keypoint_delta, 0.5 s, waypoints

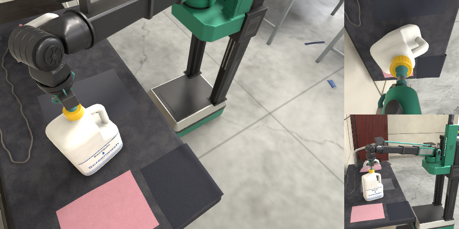R -228 455 306, 0 100 0, 76 0 65, 0. Camera 1618, 5 83 55, 100 -6 0

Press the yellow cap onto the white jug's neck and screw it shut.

R499502497470499476532499527
